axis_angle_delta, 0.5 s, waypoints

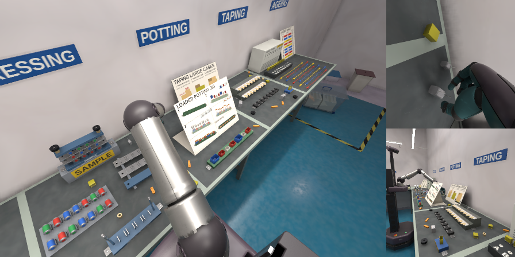R 705 -320 48, 7 -57 -82, 94 32 -14, 14, tips 15 27 124, 15 68 125, 6 43 74, -10 40 66, -21 39 59. Base. Head -45 44. Camera 1 94 758, 51 -51 -70, -71 -70 0

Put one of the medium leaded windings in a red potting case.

position: 0.0 0.1 -2.5; rotation: 0.02 0.13 0.99 0.5; gripper: 0.4; thumb: 0.0 0.7 0.0; index: 0.1 -0.7 0.0; middle: 0.0 0.0 0.0; little: 0.0 0.0 0.0
base: 0.0 0.0 0.0
